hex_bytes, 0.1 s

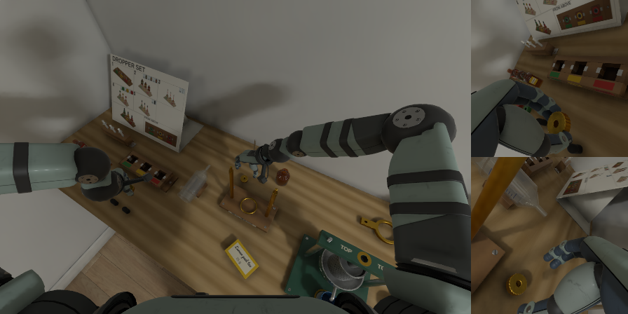R 41 626 389, -2 100 -3, -80 0 60, 60, tips 13 3 105, 20 75 106, 6 75 106, -9 34 55. L -333 557 280, 1 100 -2, 59 -2 -81, 23, tips 13 -20 104, 20 -56 105, 6 -57 105, -8 -36 47. Base. Head 0 54. Camera 693, 0 81 58, 100 0 0

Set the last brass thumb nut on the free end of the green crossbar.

81280C8347F37D47C3413800800800800800800800800800800800800800800800800800800E63800800800800800800800800800800800800800800800800800
